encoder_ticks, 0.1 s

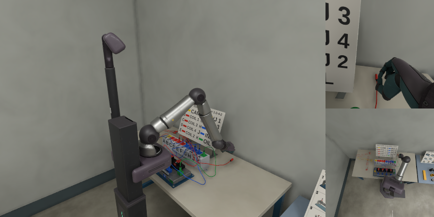R joints 18 58 -5 98 -47 -38 59, 640 -104 114, 30 39 -87, 94 -29 19, 0, tips 17 39 106, 19 51 108, 7 44 68, -10 41 61, -22 40 55. Torso joints 807. Base. Camera -483 -868 903, 57 76 -32, 79 -61 -4
2254,2712,1991,3162,1516,1611,2717,0,17,39,106,19,51,108,7,44,68,-10,41,61,-22,40,55,807,0,0,2048

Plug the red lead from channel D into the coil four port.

2291,2797,2039,3023,1323,1716,2932,0,17,41,105,20,49,107,7,44,68,-10,41,62,-21,40,55,807,0,0,2048
